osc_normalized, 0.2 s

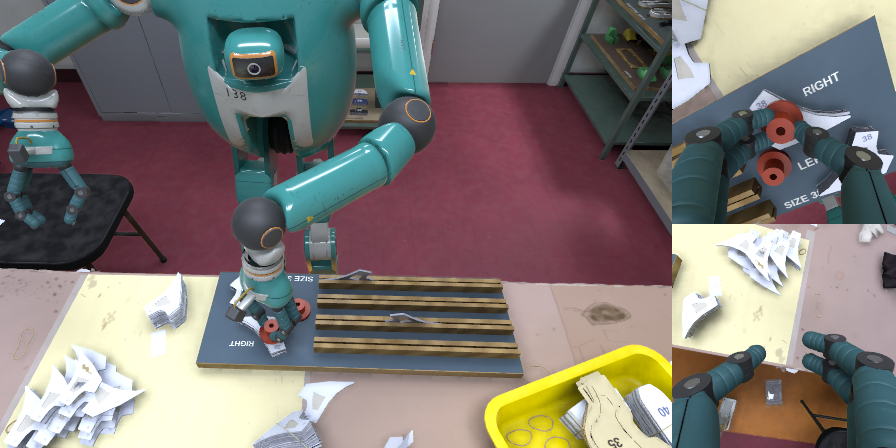R 434 -321 187, 54 0 -84, 22 -96 14, 33, tips 0 -26 145, 12 25 146, -12 25 147. L 560 59 64, 9 -5 -99, -49 -87 0, 14, tips 0 15 144, 12 -16 146, -12 -15 146. Base. Camera 913 195 716, -67 -4 -74, -4 100 -1

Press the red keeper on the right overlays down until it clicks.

[0.000, 0.000, 0.000, 0.000, 0.000, 0.000, 0.47, 0.000, 0.000, 0.000, 0.000, 0.000, 0.000, 0.000, 0.000, 0.000, -0.002, -0.004, -0.020, 0.000, 0.000, 0.000, 0.99, 0.000, 0.000, 0.000, 0.000, 0.000, 0.000, 0.000, 0.000, 0.000, 0.000, 0.000, 0.000]
